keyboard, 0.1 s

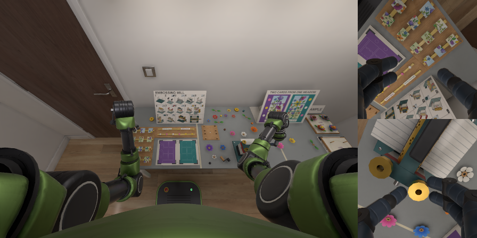R 609 799 321, -1 100 0, -63 0 78, 28, tips 0 -23 145, 12 21 146, -12 23 147. L -281 627 359, 0 100 0, -66 0 75, 53, tips 0 36 145, 12 -34 146, -12 -35 146. Base. Head 0 57. Camera 940, 0 84 54, 100 0 0

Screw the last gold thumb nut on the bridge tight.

R> a3 w2 q4 z2 index 0 1 0
